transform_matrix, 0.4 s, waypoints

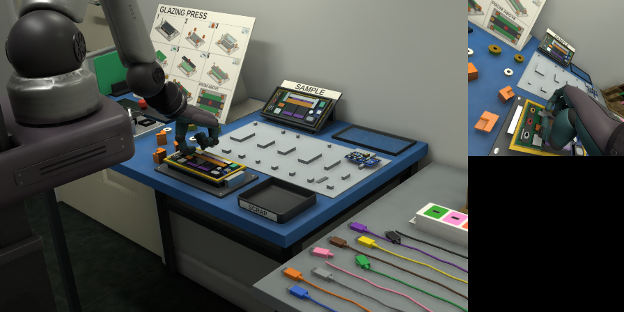R 408 133 31, -1 3 -100, 100 -9 -1, 4, tips 17 33 106, 18 61 108, 6 43 74, -10 40 66, -21 39 59. Base. Camera -308 -952 617, 54 73 -42, 78 -63 -8
matrix: 0.086 0.996 -0.006 0.408 0.996 -0.086 0.035 0.133 0.034 -0.009 -0.999 0.031; gripper: 0.004; thumb: 0.017 0.033 0.106; index: 0.018 0.061 0.108; middle: 0.006 0.043 0.074; ring: -0.010 0.040 0.066; little: -0.021 0.039 0.059
base: 0.000 0.000 0.000

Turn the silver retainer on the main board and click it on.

matrix: 0.095 0.995 0.005 0.408 0.995 -0.095 0.039 0.133 0.039 0.001 -0.999 0.025
